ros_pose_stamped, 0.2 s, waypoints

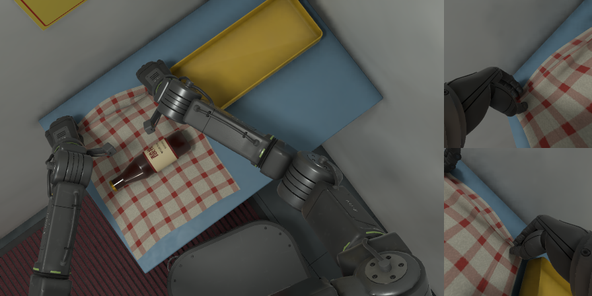R 597 -11 14, 3 1 -100, 96 27 3, 0, tips 12 29 105, 14 41 105, 2 40 106, -11 38 102, -23 40 91. L 564 187 13, 2 0 -100, -99 -10 -2, 20, tips 12 -22 104, 18 -55 105, 4 -54 105, -11 -50 103, -24 -55 92. Base. Camera 257 -40 1296, 12 -4 -99, -40 -92 -1
right_pose: {position: {x: 0.5968, y: -0.0109, z: 0.0139}, orientation: {x: 0.603, y: 0.798, z: 0.012, w: 0.011}}
right_gripper: {position: 0.0000}
right_thumb: {thumb_x: 0.0118, thumb_y: 0.0285, thumb_z: 0.1052}
right_index: {index_x: 0.0143, index_y: 0.0415, index_z: 0.1050}
right_middle: {middle_x: 0.0024, middle_y: 0.0402, middle_z: 0.1061}
right_ring: {ring_x: -0.0107, ring_y: 0.0380, ring_z: 0.1025}
right_little: {little_x: -0.0234, little_y: 0.0397, little_z: 0.0915}
left_pose: {position: {x: 0.5645, y: 0.1867, z: 0.0125}, orientation: {x: -0.741, y: 0.671, z: -0.008, w: 0.005}}
left_gripper: {position: 0.0197}
left_thumb: {thumb_x: 0.0123, thumb_y: -0.0219, thumb_z: 0.1038}
left_index: {index_x: 0.0177, index_y: -0.0546, index_z: 0.1052}
left_middle: {middle_x: 0.0035, middle_y: -0.0537, middle_z: 0.1049}
left_ring: {ring_x: -0.0106, ring_y: -0.0500, ring_z: 0.1026}
left_little: {little_x: -0.0236, little_y: -0.0550, little_z: 0.0920}
base: {forward: 0.0000, left: 0.0000, turn_left: 0.000}

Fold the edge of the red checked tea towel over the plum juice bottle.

right_pose: {position: {x: 0.5969, y: -0.0113, z: 0.0111}, orientation: {x: 0.602, y: 0.798, z: 0.018, w: 0.010}}
right_thumb: {thumb_x: 0.0138, thumb_y: 0.0474, thumb_z: 0.0983}
right_index: {index_x: 0.0165, index_y: 0.0310, index_z: 0.1008}
right_middle: {middle_x: 0.0038, middle_y: 0.0336, middle_z: 0.1027}
right_ring: {ring_x: -0.0107, ring_y: 0.0379, ring_z: 0.1025}
right_little: {little_x: -0.0233, little_y: 0.0403, little_z: 0.0915}
left_pose: {position: {x: 0.5586, y: 0.1865, z: 0.0101}, orientation: {x: -0.741, y: 0.671, z: -0.007, w: 0.004}}
left_gripper: {position: 0.0094}
left_thumb: {thumb_x: 0.0122, thumb_y: -0.0267, thumb_z: 0.1048}
left_index: {index_x: 0.0177, index_y: -0.0485, index_z: 0.1052}
left_middle: {middle_x: 0.0035, middle_y: -0.0475, middle_z: 0.1049}
left_ring: {ring_x: -0.0106, ring_y: -0.0405, ring_z: 0.1016}
left_little: {little_x: -0.0236, little_y: -0.0452, little_z: 0.0920}
base: {forward: 0.0003, left: -0.0005, turn_left: 0.001}
